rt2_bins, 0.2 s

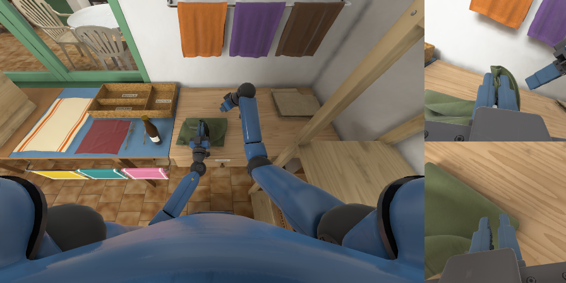R 692 -64 945, 41 36 -84, 67 -74 1, 13. L 566 55 948, 98 -4 20, -9 -97 21, 7. Base. Head 0 58. Camera 99 0 1539, 53 0 -85, 0 -100 0

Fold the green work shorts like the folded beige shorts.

0 134 151 113 124 134 140 232 128 128 128 128 128 128 243 128 128 128 128 128
